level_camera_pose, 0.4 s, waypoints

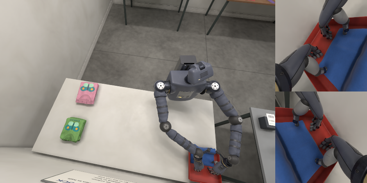R 526 1279 -108, 1 100 4, 36 4 -93, 45, tips 15 17 125, 21 77 126, 4 77 125, -13 78 122, -28 79 109. L 651 1279 -130, 1 100 5, 65 -5 75, 46, tips 15 -17 124, 21 -77 125, 4 -77 125, -12 -78 122, -28 -80 109. Base. Camera 1298, 0 91 42, 100 -1 0
R631820223501600504536504407045t500500500i500500500m500500500r500500500l500500500 L663820218501600505565495575046t500500500i500500500m500500500r500500500l500500500 B500500500

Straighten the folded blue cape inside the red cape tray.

R631821223500600503536502407041t500502500i500498500m500498501r500498500l500498500 L663821218501600504566497575042t500495500i500502500m500501500r500505500l500505500
